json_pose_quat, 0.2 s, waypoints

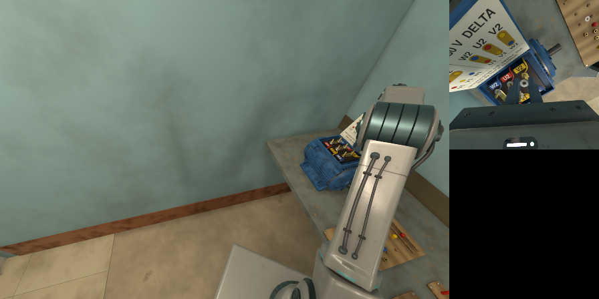R 672 -131 234, 0 0 -100, -99 -11 0, 16. Base. Camera -2 181 749, 64 26 -73, 38 -92 0
{"arm": {"position": [0.672, -0.131, 0.234], "rotation": [0.001, 0.746, -0.666, 0.002], "gripper": 0.016}, "base": [0.000, 0.000, 0.000]}

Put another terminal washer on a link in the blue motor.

{"arm": {"position": [0.673, -0.133, 0.231], "gripper": 0.000}}
